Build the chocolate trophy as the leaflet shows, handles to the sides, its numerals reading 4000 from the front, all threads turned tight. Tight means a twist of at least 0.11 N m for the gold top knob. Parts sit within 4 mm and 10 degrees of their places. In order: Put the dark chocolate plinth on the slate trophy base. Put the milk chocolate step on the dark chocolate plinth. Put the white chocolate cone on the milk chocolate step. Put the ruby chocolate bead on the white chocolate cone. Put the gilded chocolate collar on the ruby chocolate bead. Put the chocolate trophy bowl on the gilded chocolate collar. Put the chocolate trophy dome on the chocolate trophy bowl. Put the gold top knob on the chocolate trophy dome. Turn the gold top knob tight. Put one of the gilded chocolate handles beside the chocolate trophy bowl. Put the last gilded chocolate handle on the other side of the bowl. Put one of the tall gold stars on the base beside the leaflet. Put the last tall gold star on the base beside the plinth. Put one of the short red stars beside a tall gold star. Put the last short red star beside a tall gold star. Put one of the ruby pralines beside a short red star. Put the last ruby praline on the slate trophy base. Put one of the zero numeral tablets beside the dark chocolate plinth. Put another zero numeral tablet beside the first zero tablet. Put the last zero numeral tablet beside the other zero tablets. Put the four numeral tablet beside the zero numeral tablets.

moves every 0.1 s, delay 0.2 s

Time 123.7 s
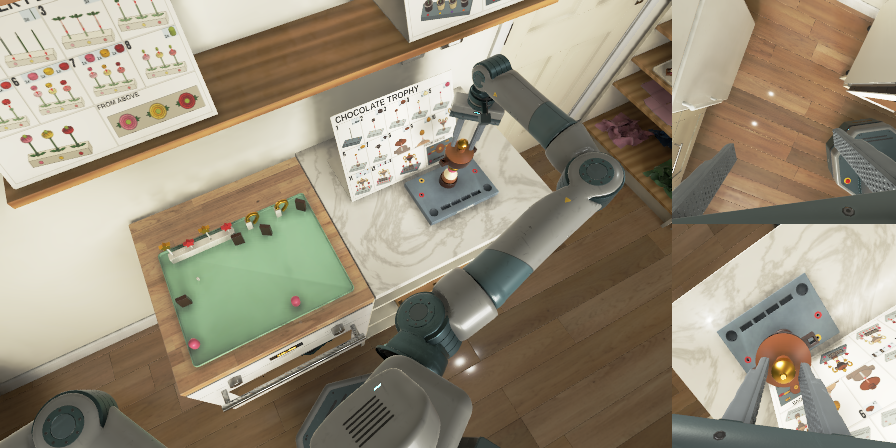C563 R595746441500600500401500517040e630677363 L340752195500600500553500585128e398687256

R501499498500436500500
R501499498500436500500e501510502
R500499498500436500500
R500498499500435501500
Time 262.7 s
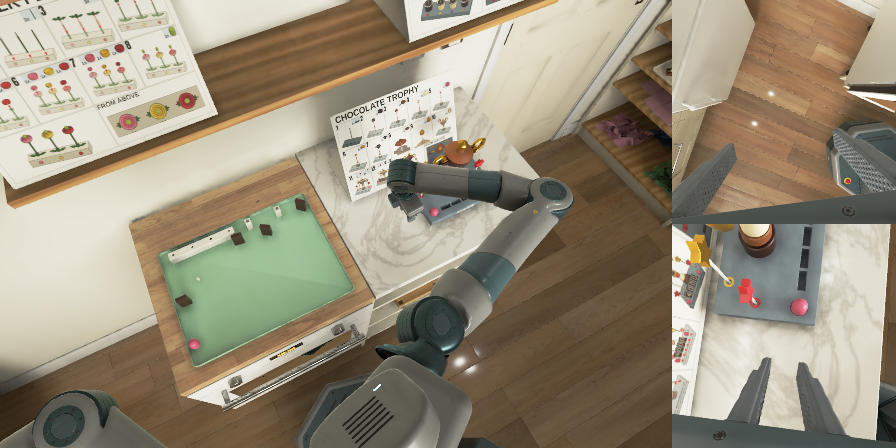C563 R555781404520597512541503409034e626714373 L340752195500600500553500585128e398687256

R434499484499507501500
R435499480499507501500
R436500476500507501500
R438500472500507501500e428484528
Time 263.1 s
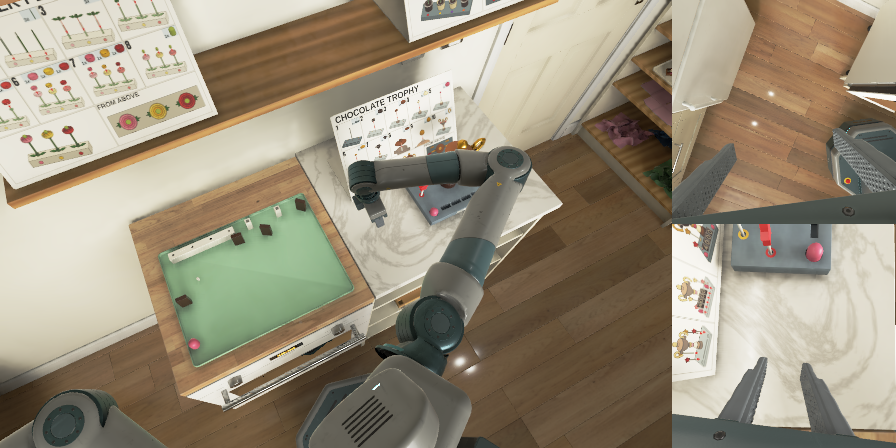C563 R531781400521597510533502406044e604707391 L340752195500600500553500585128e398687256

R439500468500507501500e425483523
R441499465499507501500
R443499463499507501500
R444499461499507500500
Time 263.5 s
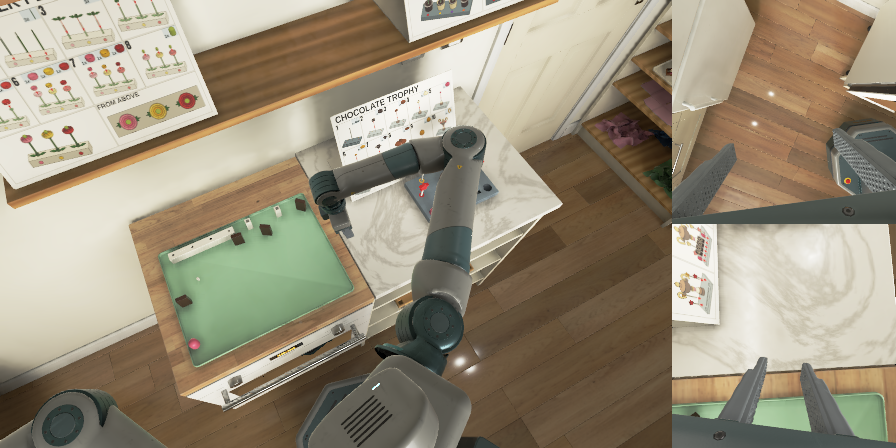C563 R508782391521597508524502403044e579702402 L340752195500600500553500585128e398686256

R445500459499507500500
R445500458499507500500
R447500456499506501500e427495495
R447500455500506501500e428494491
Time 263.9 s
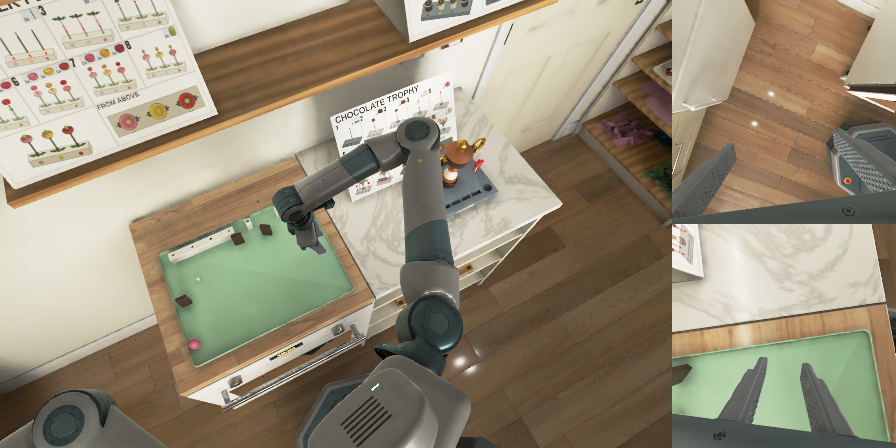C563 R488782378523597505516501401044e553698406 L340752195500600500553500585128e398687257

R448500455500507501500
R448500454499507501500
R448500455499507500500
R449500455499507500500
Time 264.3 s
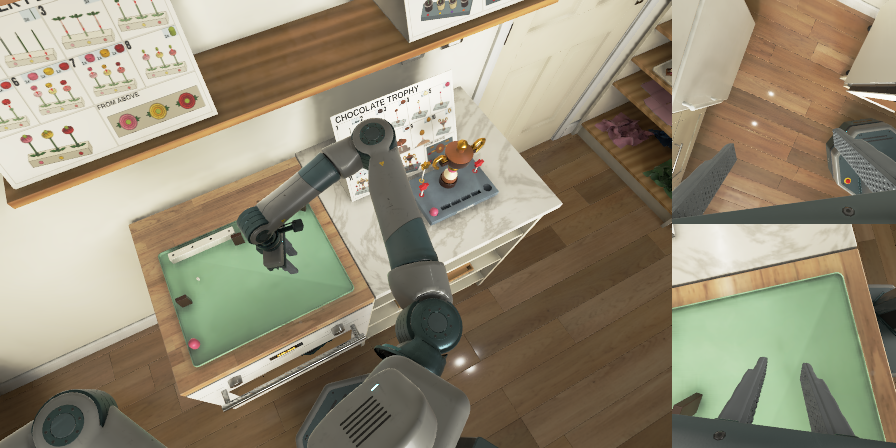C563 R469782363523597503508501400044e528696404 L340752195500600500553500585128e398687257

R449500455500507500500e437500473
R449500455500507501500
R448500455500507501500
R448500455499507500500
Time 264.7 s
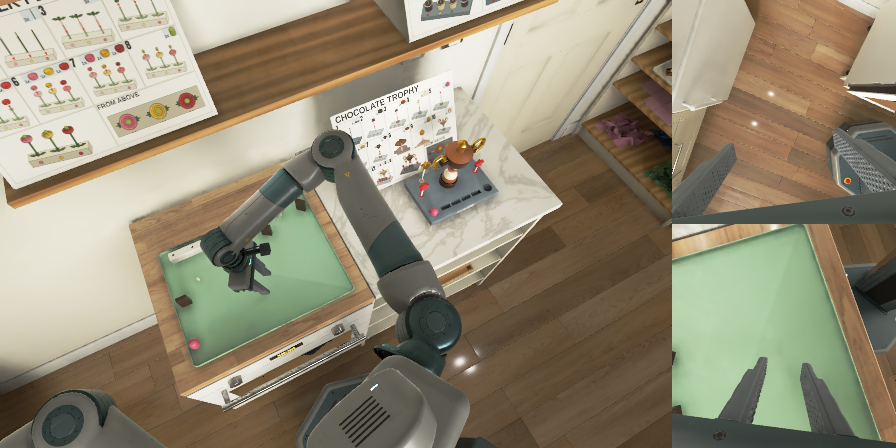C563 R450783347524597501499501400044e504697396 L340752195500600500553500585128e398687257

R448500456499507500500
R449500456499506500500
R449501456500506501500
R449500456500505501500
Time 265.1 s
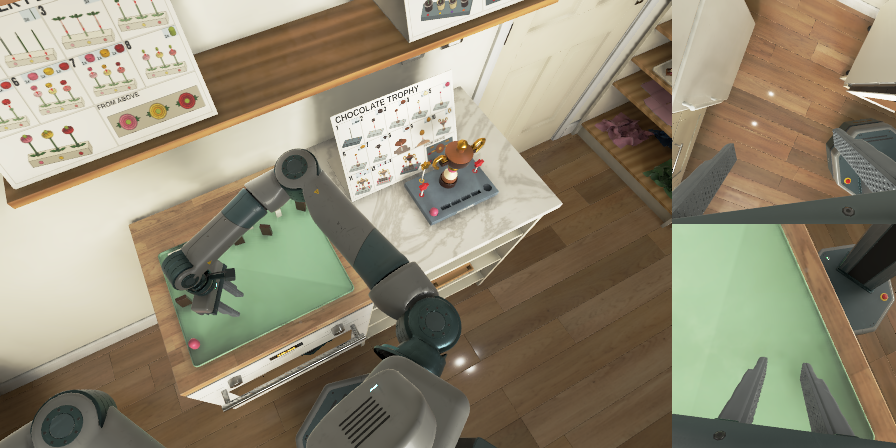C563 R431783332525597498490500400044e484698384 L340752195500600500553500585128e398687257

R451500458500504501500
R455500461500503501500
R462500468
R471500475
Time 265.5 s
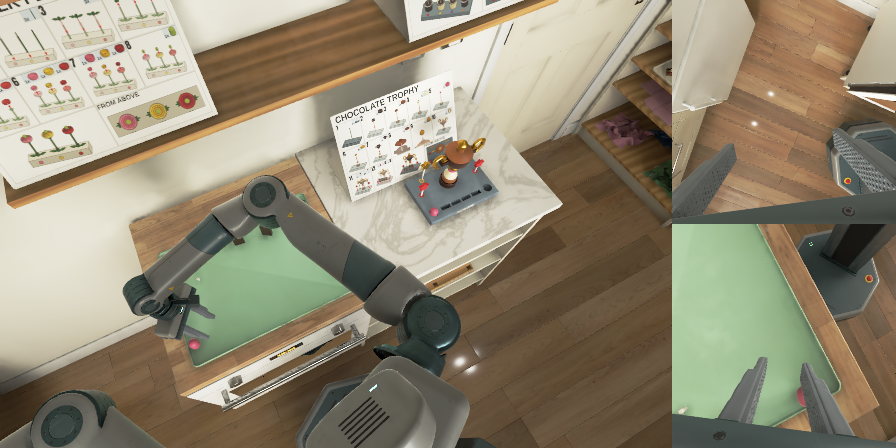C563 R413783317525597496484500401044e467701368 L340752194500600500553500585128e398687257

R483499486
R494499494500500501500
hold
hold
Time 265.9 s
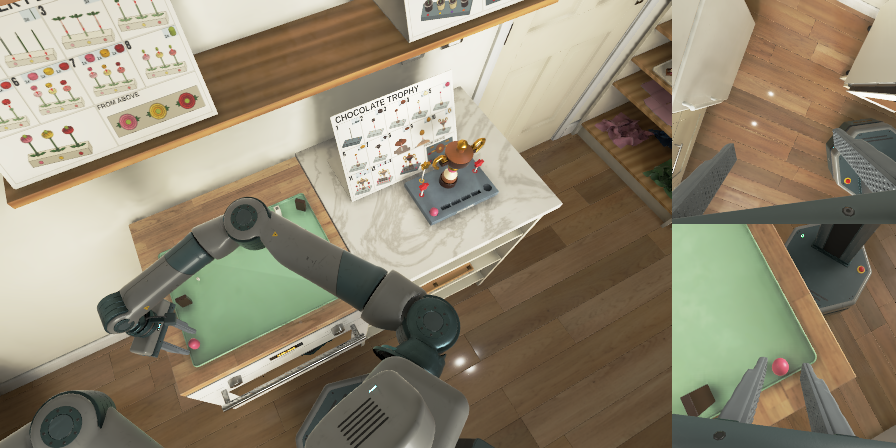C563 R403783308524597496483500401044e458703356 L340752194500600500553500585128e398687257

R501499501
R501500501
R503506502
R505512504
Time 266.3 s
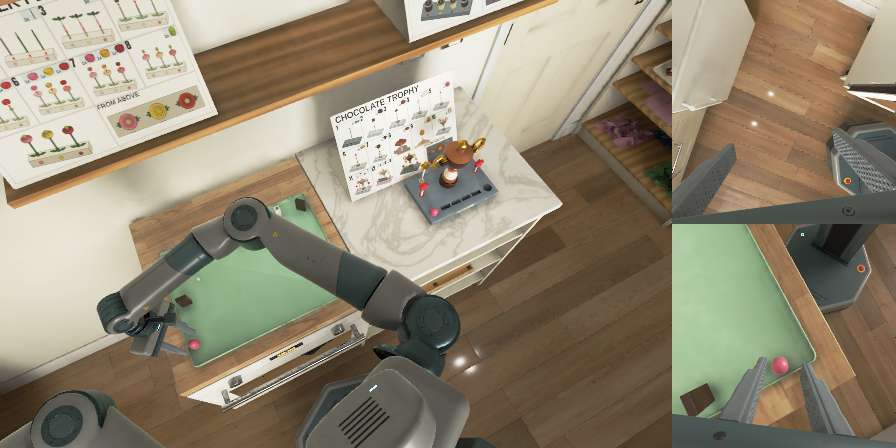C563 R402783309524597496483500401044e458703356 L340752195500600500553500585128e398686257

R505518504
R504519503e499509499
R503518501e499510498 Le499502499
R502515500e500509498
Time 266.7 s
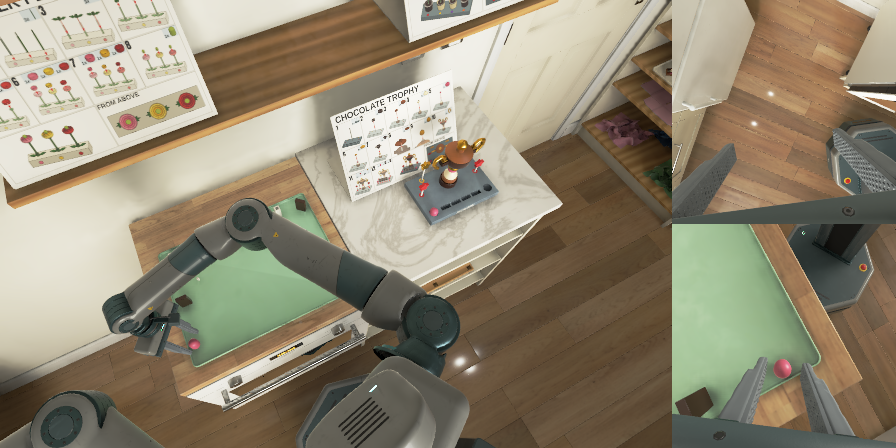C563 R403788310524597496483500401044e458705356 L340752194500600500553500585128e398687256

R501509500 Le499503500
hold
hold
R501499501500500501493
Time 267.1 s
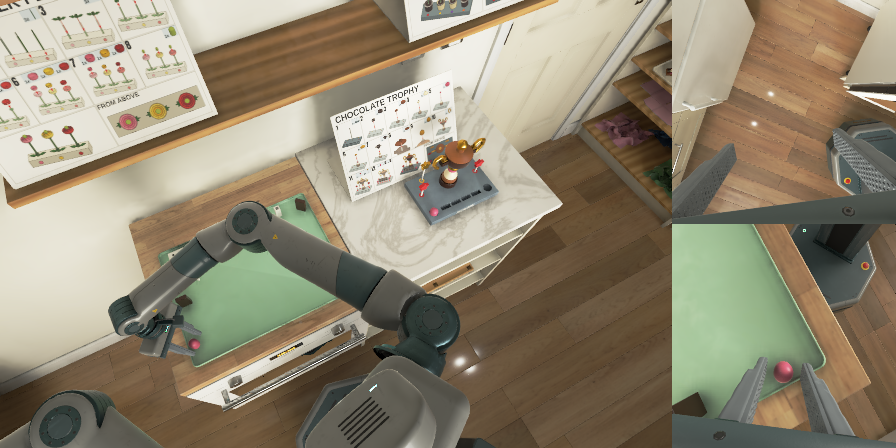C563 R403793310524597496483500401044e458707356 L340752194500600500553500585128e398686257

hold
R502499500500500500493
hold
R502499500500500500493
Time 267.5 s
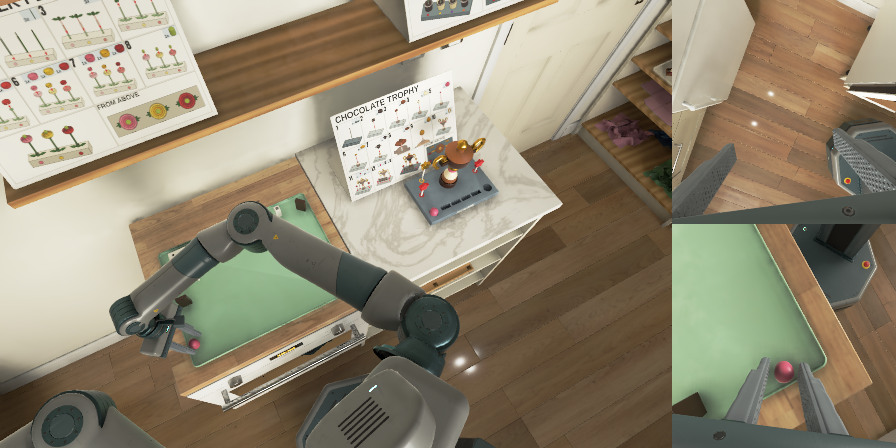C563 R403794310523597496483500401030e458708356 L340752194500600500553500585128e398687257

hold
R501499501500500500493
hold
R501499500500500500493
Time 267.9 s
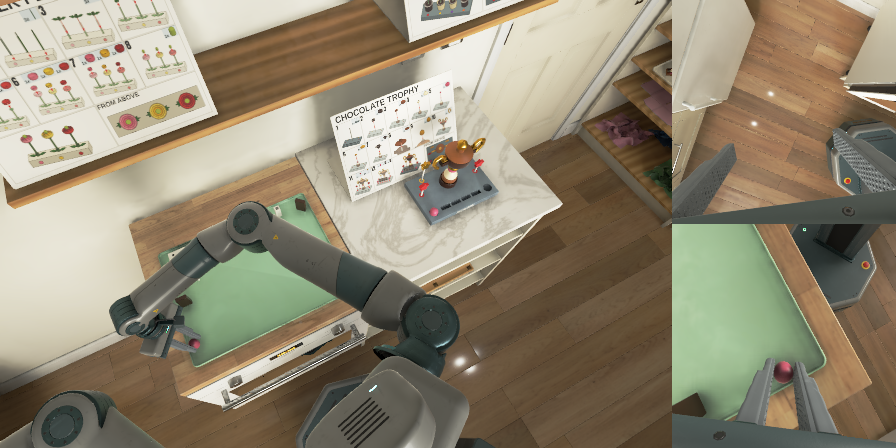C563 R404794310524597496483500401024e458708356 L340752194500600500553500585128e398687257

hold
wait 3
R503499501
R503499502
hold
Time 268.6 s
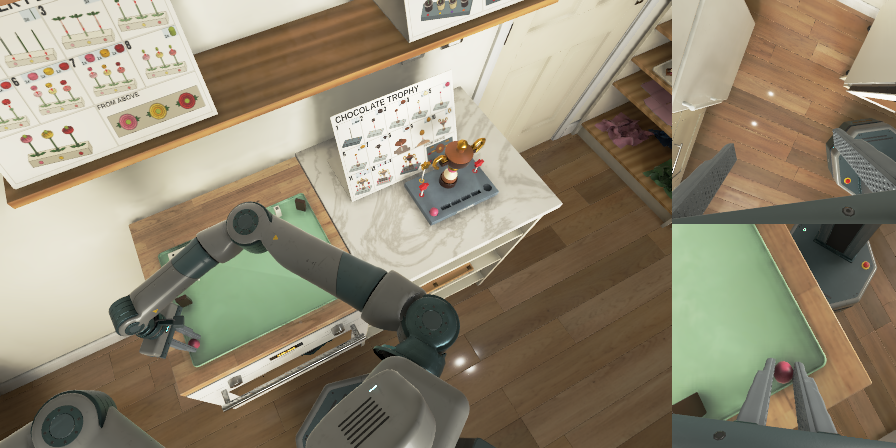C563 R403794310524597496483500401024e458708356 L340752194500600500553500585128e398687257

hold
hold
R502492500
R503485501
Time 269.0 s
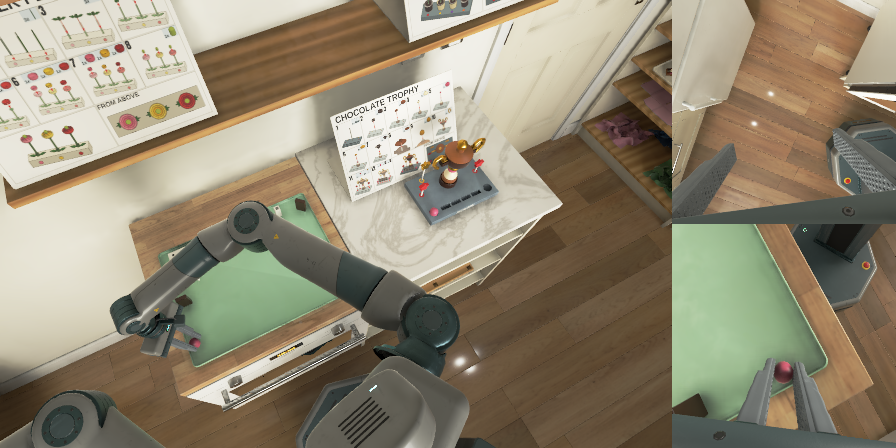C563 R404794310524597496483500401024e458708357 L340752194500600500553500585128e398687257

R507479505
R513478511
R524481521500501500500
R533484531499502500500e526485535
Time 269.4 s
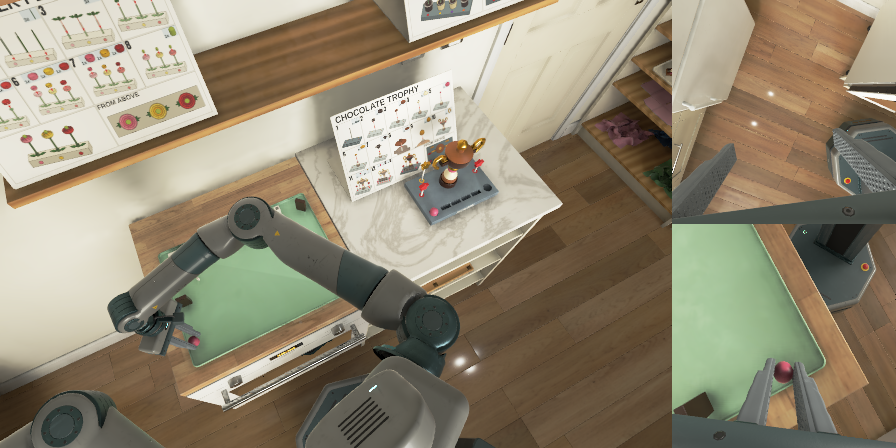C563 R405789311524597496483500401024e459706358 L340752194500600500553500585128e398687257

R542488538499505500500e535487543
R546490542499508499500e543491547
R549491543499512499500
R549493544499515499500
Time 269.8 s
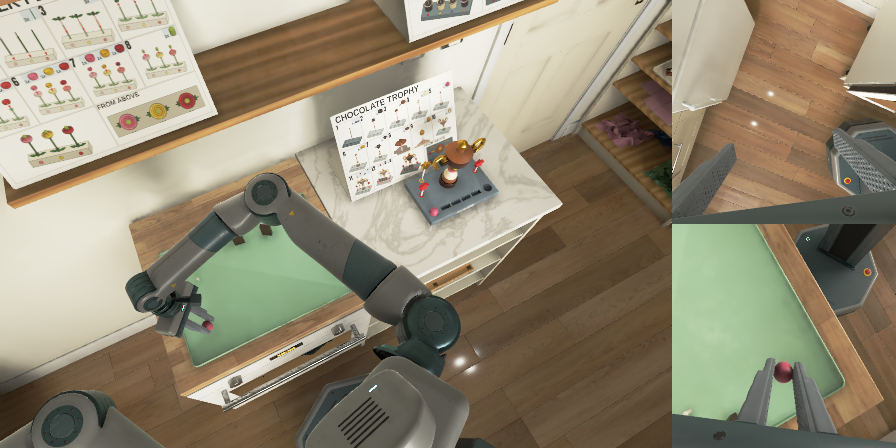C563 R416784322523597495480500402024e468700370 L340752195500600500553500585128e398687257

R549494544499518500500
R549494544499519500500
R549494544499520500500
R549495543499520500500
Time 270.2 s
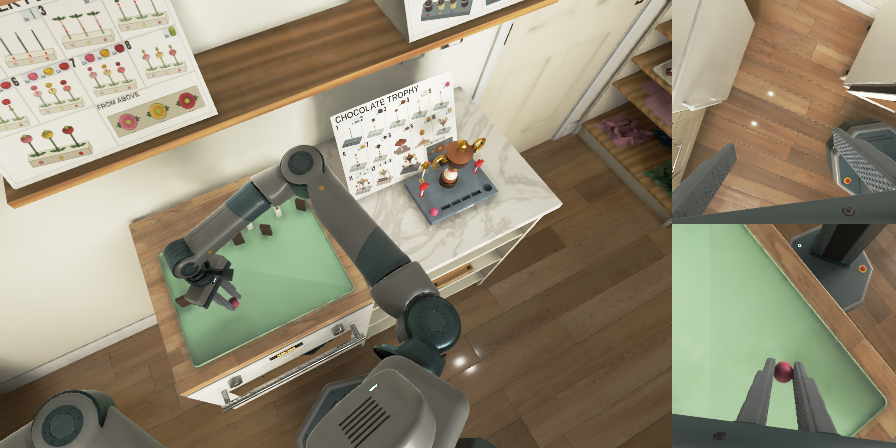C563 R433781337521597490462498408024e487698386 L340752195500600500553500585128e398687257

R548496543499520500500e566498529
R548496543499520500500e568499525
R548495543499520500500e570499521
R548495543499520500500e569501516
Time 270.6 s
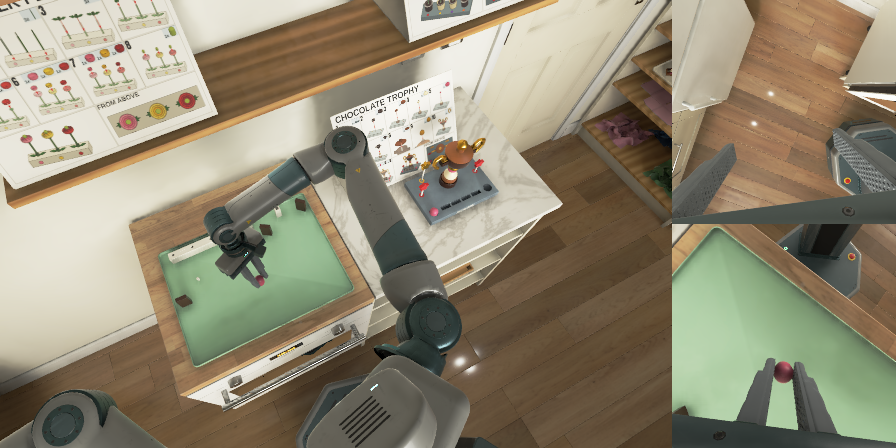C563 R450780352517597484440497420024e511697399 L340752195500600500553500585128e398687256

R547495543499520500500
R547495543499520500500
R548495543500520500500
R550495541500520501500
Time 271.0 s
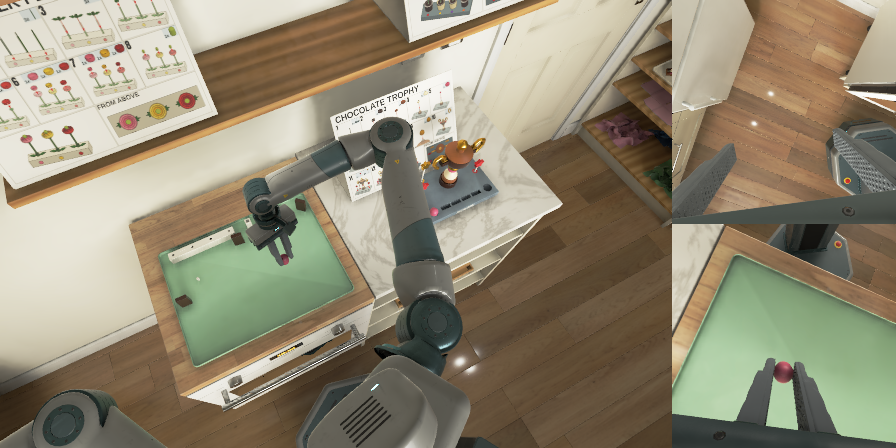C563 R467779368511597478422495437024e537697405 L340752195500600500553500585128e398687256

R551495539500520501500
R553495537500520501500
R554495534500520500500
R555495532500521500500
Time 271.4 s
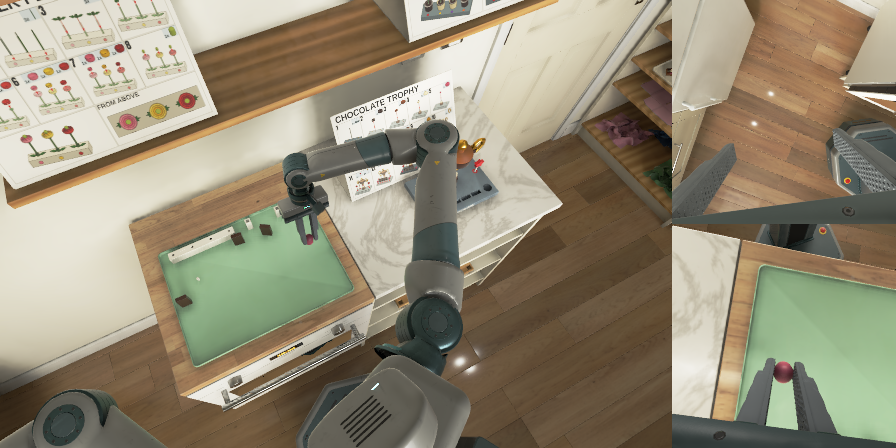C563 R485777382504597476409493458024e564700405 L340752195500600500553500585128e398687256

R557495528500520501500
R559495526500520501500
R560495523500520501500
R561495520500520500500
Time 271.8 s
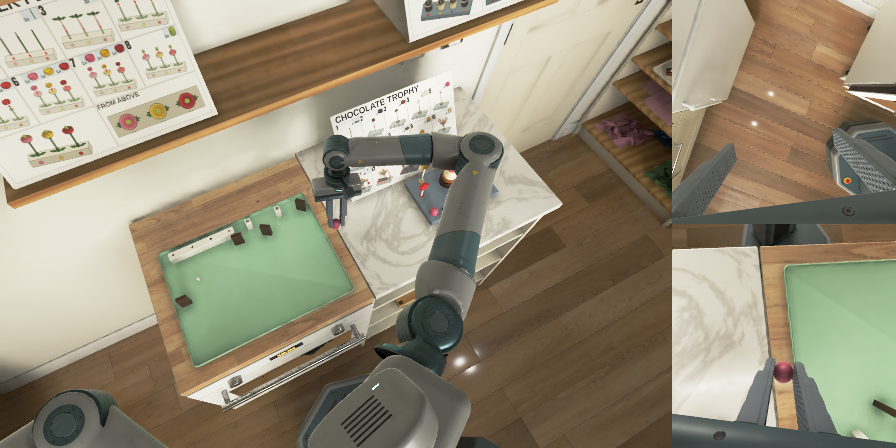C563 R505776394496597475402492483024e589704398 L340752195500600500553500585128e398687256

R562495516500520500500e556515464
R563495513501520500500e555518460
R563495510501520501500e552518457
R564495507500520501500e548516455
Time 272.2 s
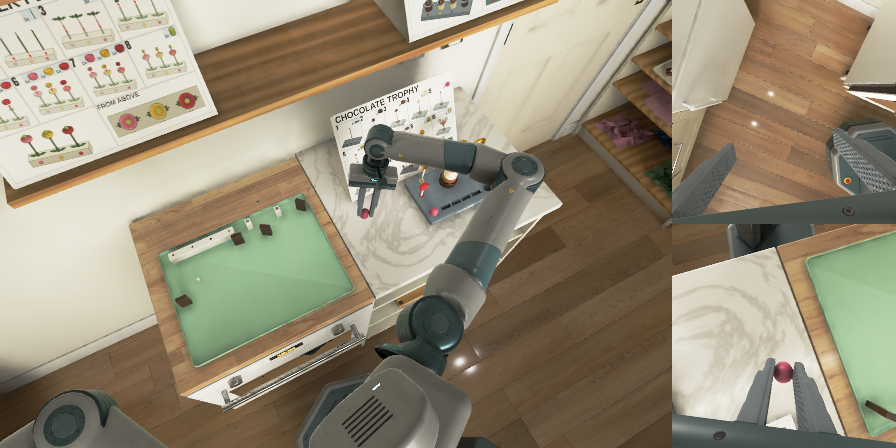C563 R527774401489597477401491508024e611708386 L340752195500600500553500585128e398687256

R565495504500520501500e544516453
R564495502500520500500e542514451
R565495500501520500500e537514450
R565496500501520500500e533512450
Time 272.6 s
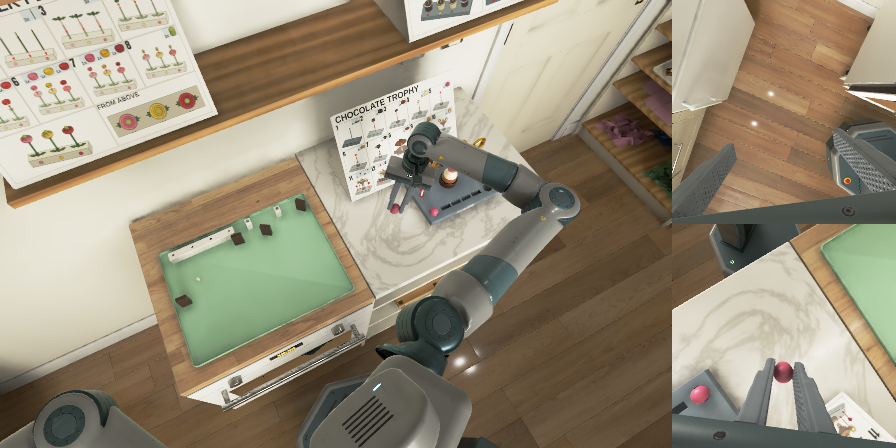C563 R550773404482596481406489532024e629715369 L340752195500600500553500585128e398687256

R565496500501520500500e530510450
R565497501500520500500e525508454
R565497503501520500500
R565498505501520501500
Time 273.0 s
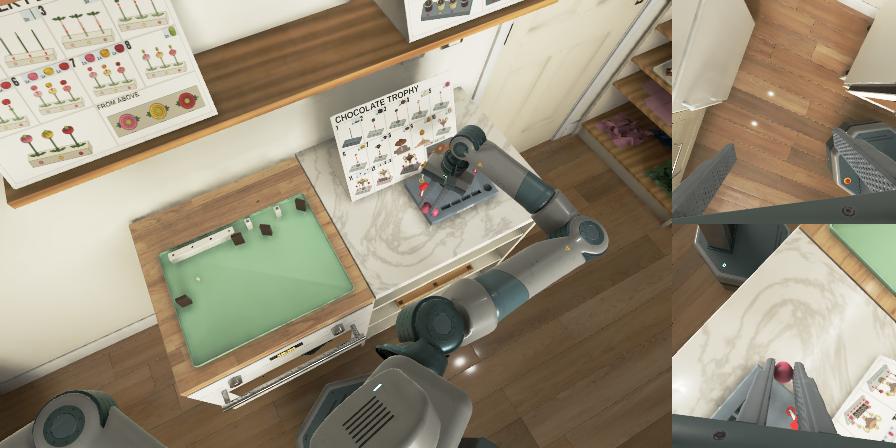C563 R572772404477596487417487554024e642719351 L340752195500600500553500585128e398687256

R565500508501520501500e514503465
R565502512501520500500e510504472
R563505518501520500500e506504481
R560508524501519500500e503502490
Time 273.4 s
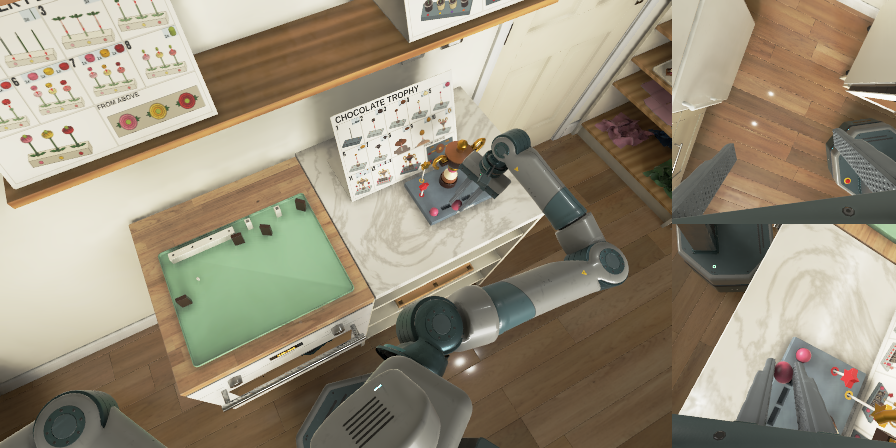C563 R595771406473596494433486573024e649721335 L340752195500600500553500585128e398687256

R552514533501516500500e498502505
R544519541502513499500e493503519
R534522547502509499500e488503530
R526521547501506498500e485501535
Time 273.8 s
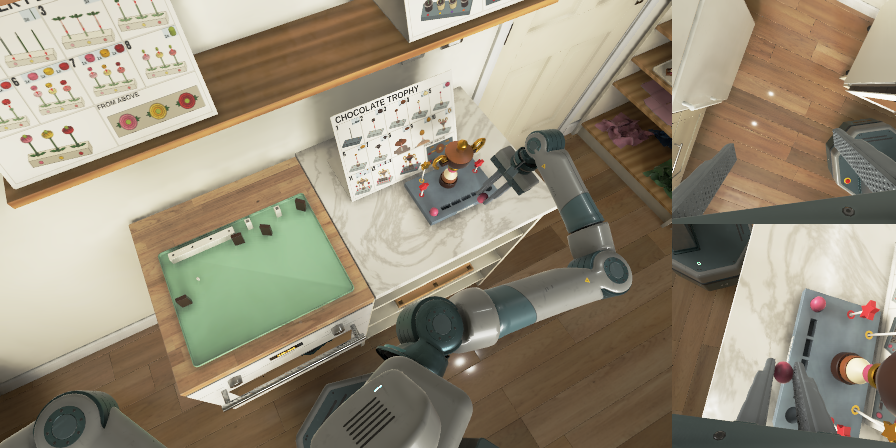C563 R616775415471596500451485586024e650722331 L340752195500600500553500585128e398687256

R519518540e484501535
R514514531501502498500
R508508518
hold
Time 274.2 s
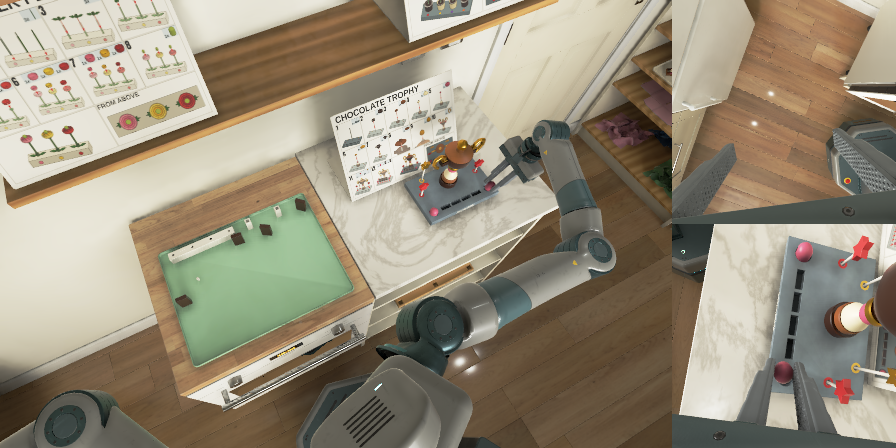C563 R626783430472596502457485589024e645723342 L340752195500600500553500585128e398688256

R500499502
R500498500
hold
hold
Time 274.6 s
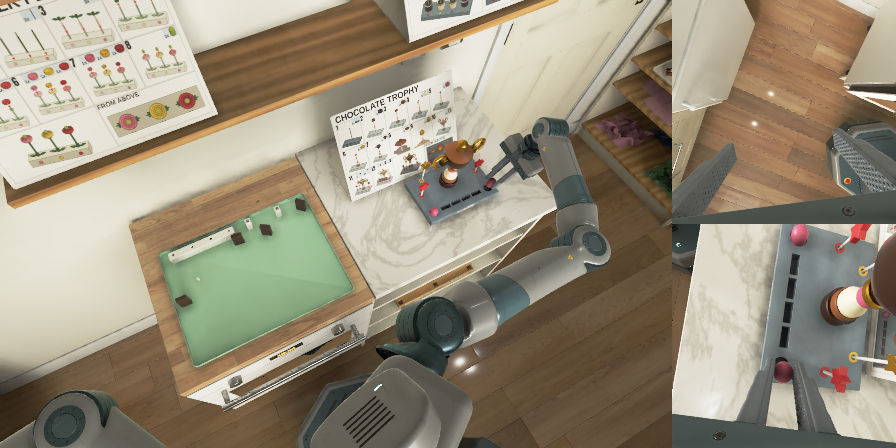C563 R627784433473596503457485589024e644723346 L340752195500600500553500585128e398687256

hold
R499499498
hold
R499499498
hold
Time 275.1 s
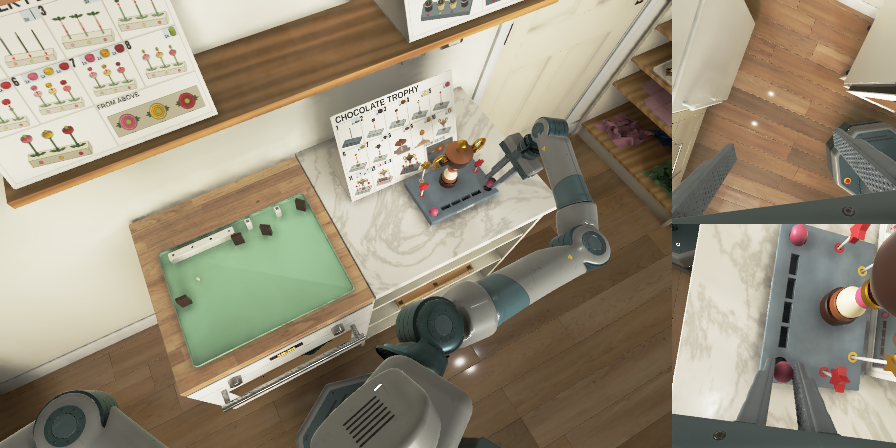C563 R627784434473596503457485589024e643723346 L340752195500600500553500585128e398687256

hold
R500501499
R500503498501499501500
R500505498
R500506497
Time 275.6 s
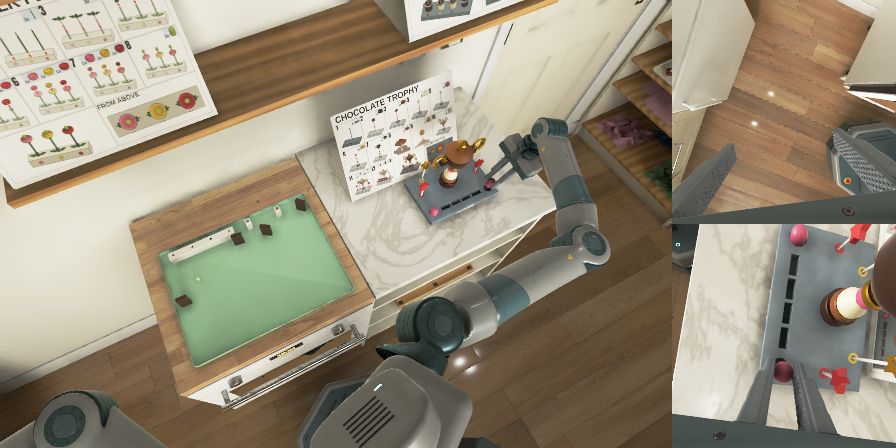C563 R627785434473596503457485589024e643723346 L340752195500600500553500585128e398687256

R500505498
R500504498
R500502499
R500502499
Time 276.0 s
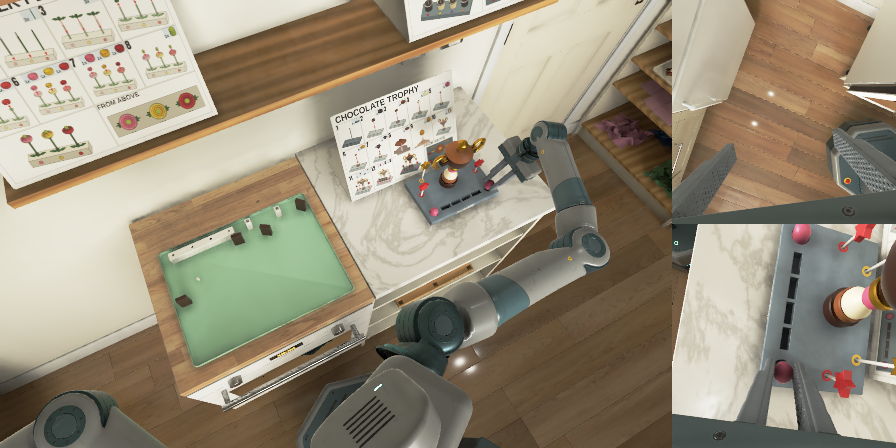C563 R626787433472596504457484589024e644724345 L340752195500600500553500585128e398687256

hold
R501500498
R501500497
R501500496
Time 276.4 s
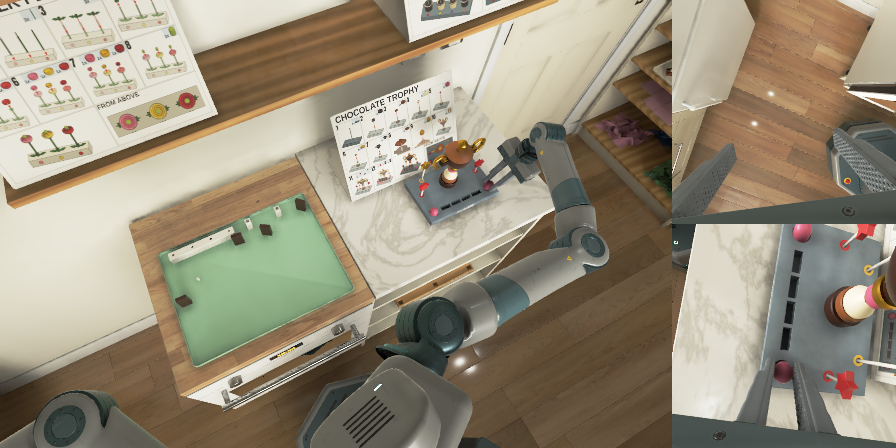C563 R626788433472596504457484589024e643725345 L340752195500600500553500585128e398687256

R501501497499500500500
R501502499497500499500
R500504500495500498500
R499505501493500496500
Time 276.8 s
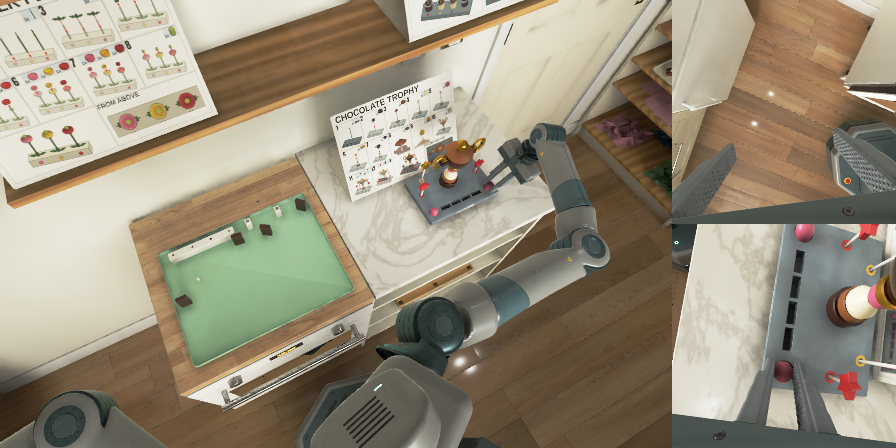C563 R627789433472596503457484589024e644725345 L340752195500600500553500585128e398687256

R499505500493500496500
R500505500494500496500
hold
hold
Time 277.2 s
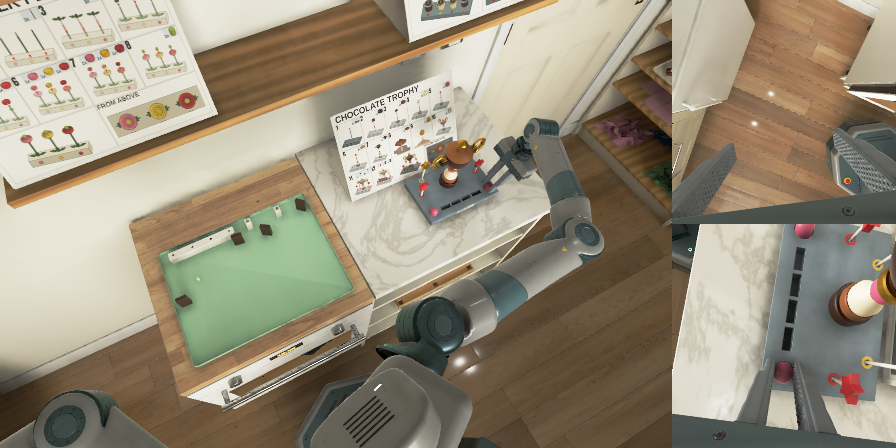C563 R626791433476597495456493590024e641723350 L340752195500600500553500585128e398687256

hold
R500499499500500500510
hold
hold
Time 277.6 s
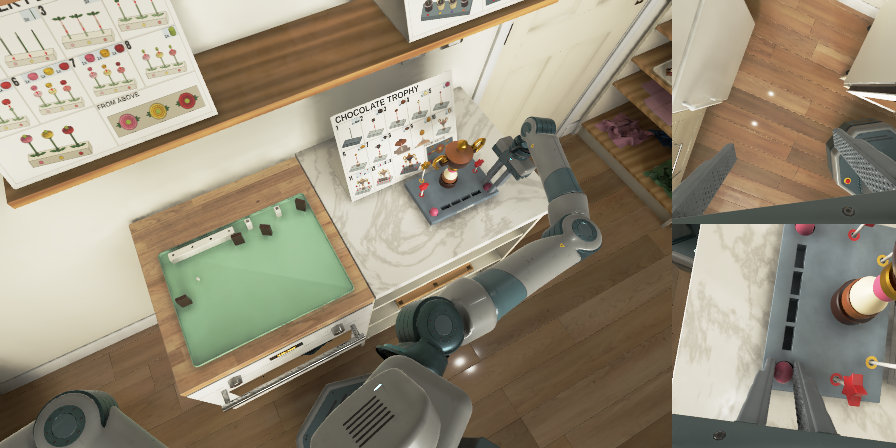C563 R626792433477597494456496590024e640722353 L340752195500600500553500585128e398687256

hold
hold
hold
R500488498
R499477497e501496500
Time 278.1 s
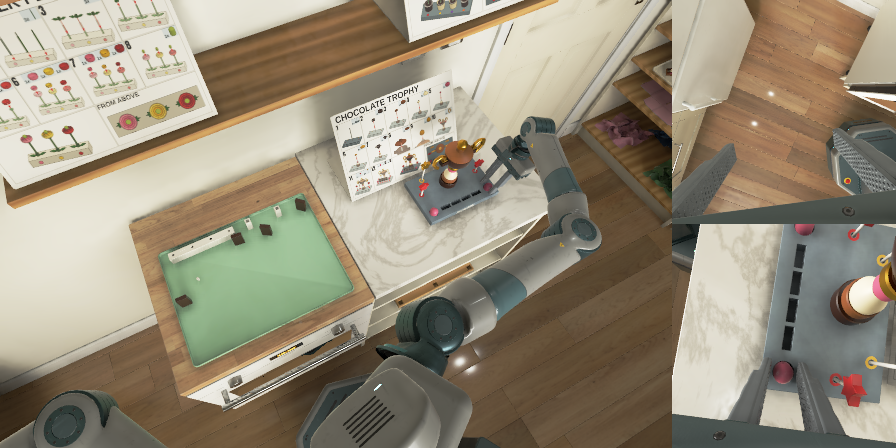C563 R626792434478597493456496590034e640722353 L340752195500600500553500585128e398687256

R491466491
R481464482500499500500
R468470471501496500500
R457479463502493499500e513501475
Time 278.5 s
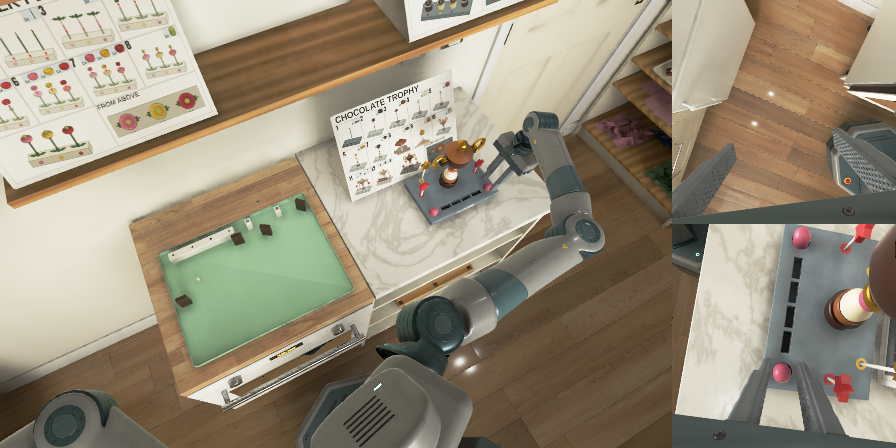C563 R625784432478597494456496590034e641721352 L340752195500600500553500585128e398687256

R451489457503489499500e512505475
R449494456503487498500e509507479
R447498457503485498500e506505485
R445499460503485498500e503503492
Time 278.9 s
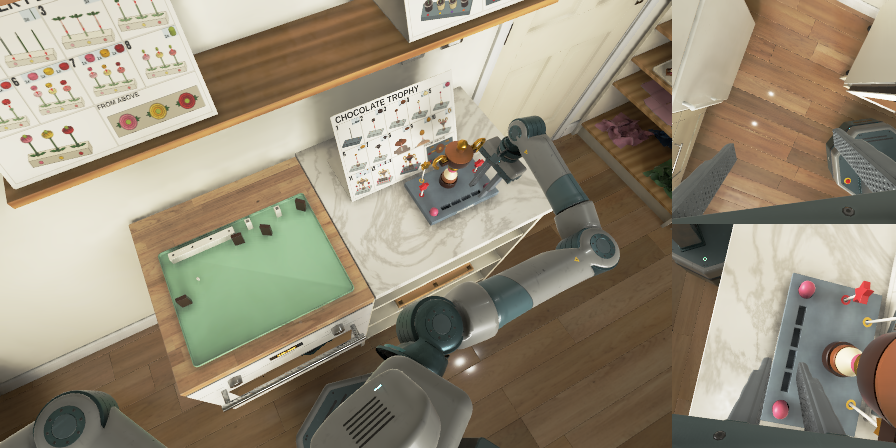C563 R610777420480598495448494585034e645720343 L340752195500600500553500585128e398687256

R442500465503485499500e498502503
R439500471503485499500e492500516
R435500479502484498500e487497529
R434500486502484498500e481495539
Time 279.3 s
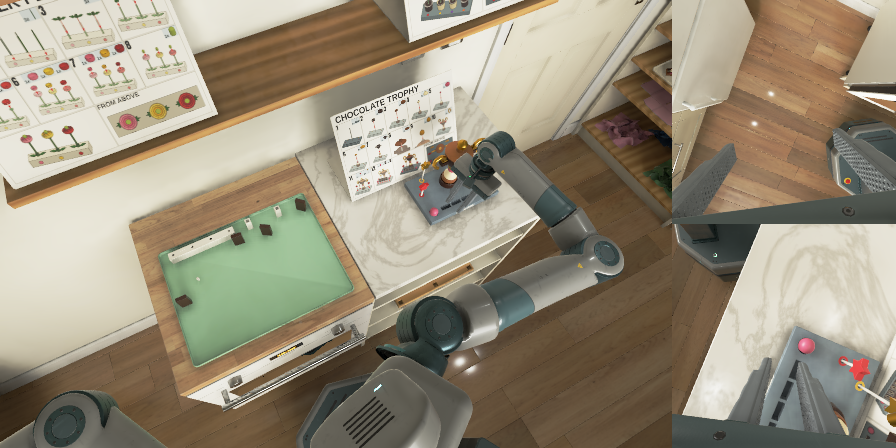C563 R590777407485599496433493574034e647721339 L340752195500600500553500585128e398687256

R433500494502484498500e475492548
R433500499503485498500e468491553
R433499504503485498500e462487557
R434499508502485498500e455486559
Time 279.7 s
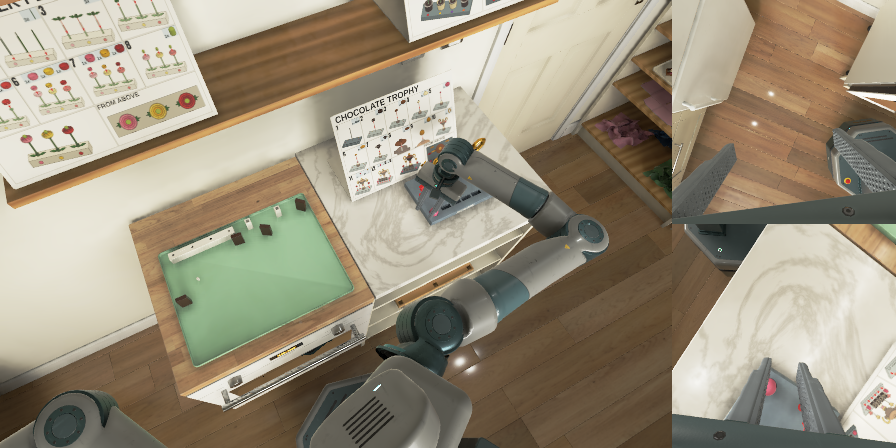C563 R567778404489599497420493560034e642719351 L340752195500600500553500585128e398687256

R435499513502485498500e451483558
R435499517502485498500e446481556
R436499518502485497500e441481553
R436499519503485497500
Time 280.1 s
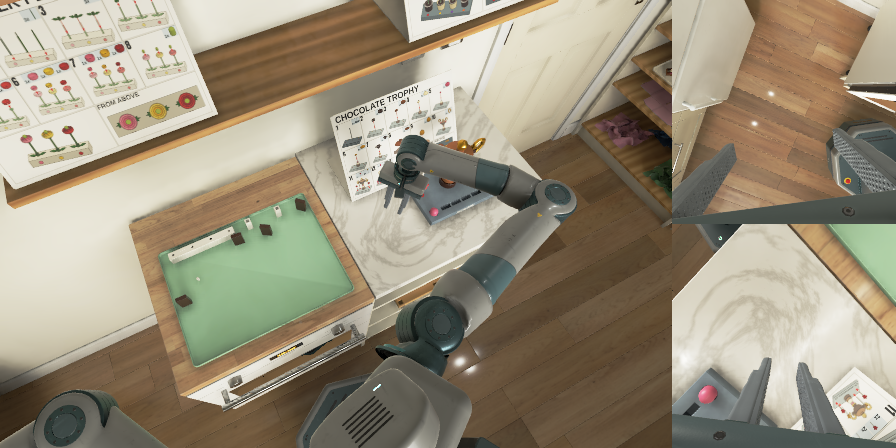C563 R543778408493600497410495544034e627714371 L340752195500600500553500585128e398687256

R437498520503485497500
R438498520502485498500
R439498519502488498500
R443499517501492499500
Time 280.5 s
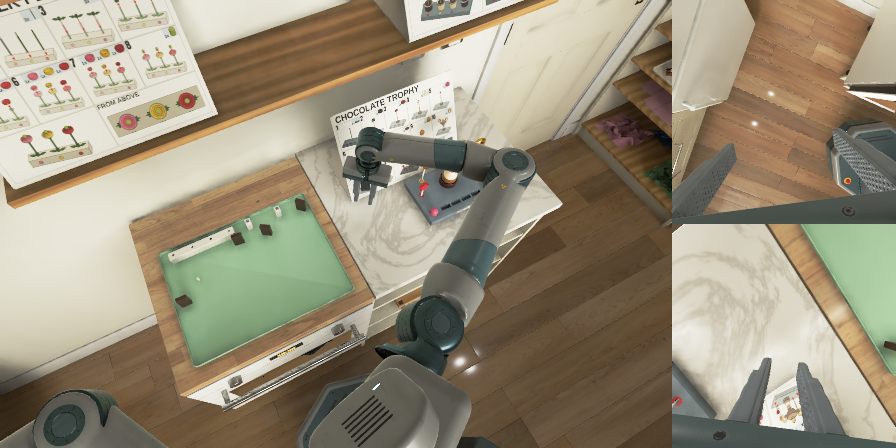C563 R521778415498600499404499527034e606707389 L340752195500600500553500585128e398687256

R453499514501496500500
R464499510
R479498506e475493507
R491498502
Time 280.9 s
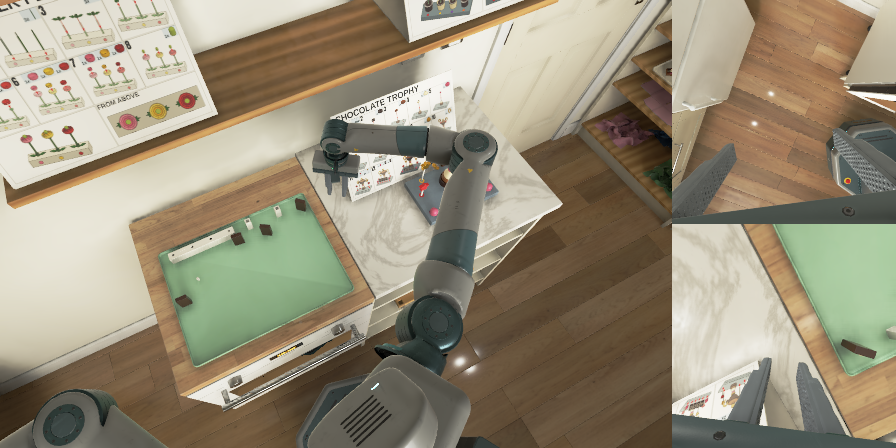C563 R502778422500600499402500517034e585703400 L340752195500600500553500585128e398687256

hold
hold
hold
R491498494501497499496
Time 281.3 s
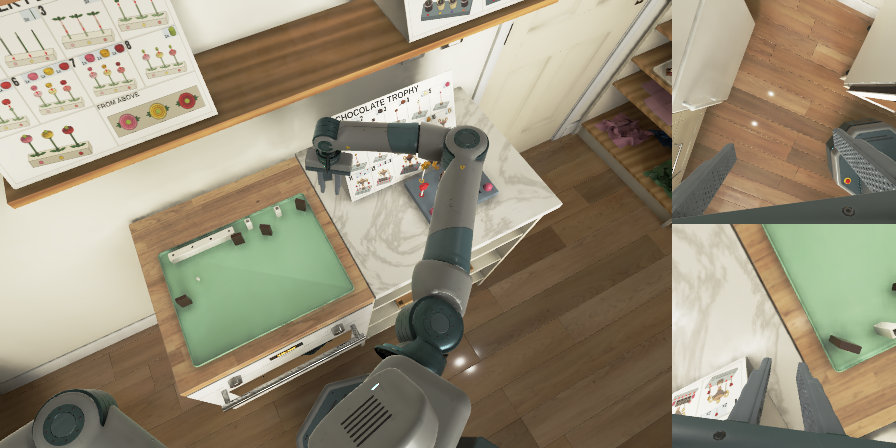C563 R498778423500600499401500517034e580701401 L340752195500600500553500585128e398687257

R482498490501494499500
R475497486501489498500
R475497486501485497500
R476497486501481496500
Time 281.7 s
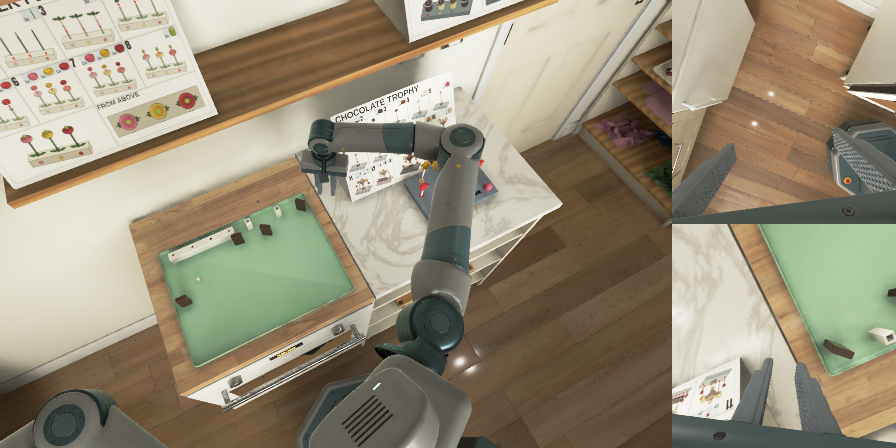C563 R494778422500600500401500513030e578701402 L340752195500600500553500585128e398687256

R477497487501479495500
R477497487500478495500
R477497487500478495500
R478497487500478495500
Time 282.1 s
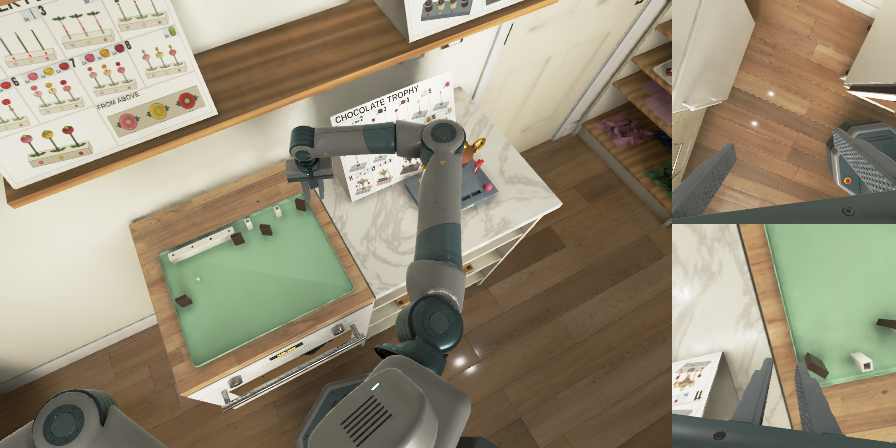C563 R485777417505600502401506490030e567699404 L340752195500600500553500585128e398687257

R478497487500478495500
R478497487499478495500e464494501
R477497487499478495500e463494500
R477497487499478495500e463494499
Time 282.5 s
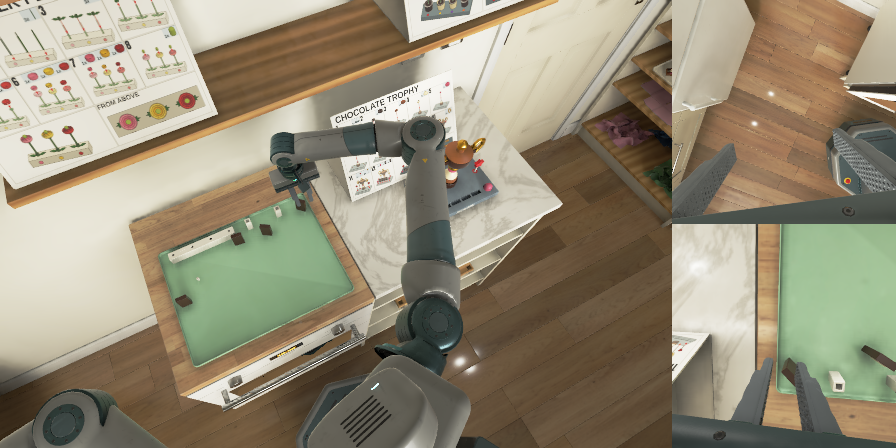C563 R477777413511599504408512463030e556698406 L340752195500600500553500585128e398687257

R477497486498478495500e462494497
R477497487498478495500e462495496
R478496487498478494500e462496495
R478496487498478494500
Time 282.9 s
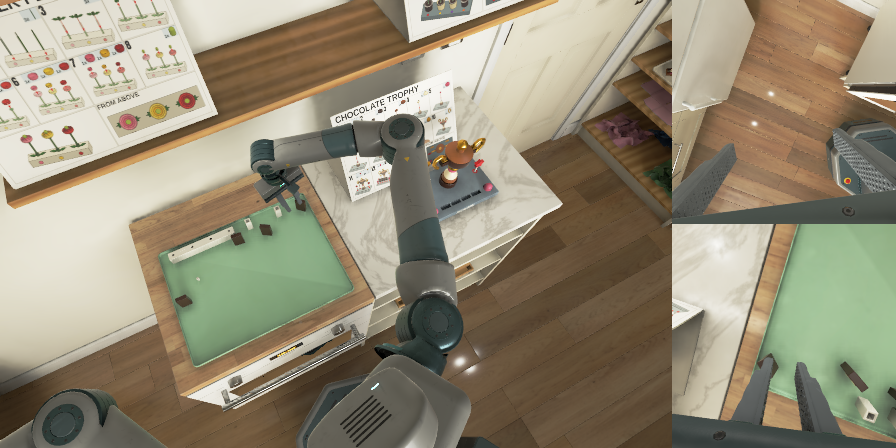C563 R469776409516599505422516440030e544695406 L340752195500600500553500585128e398687257

R478497487497478494500
R478497487497478494500
R477497488497478494500
R477497487496479494500
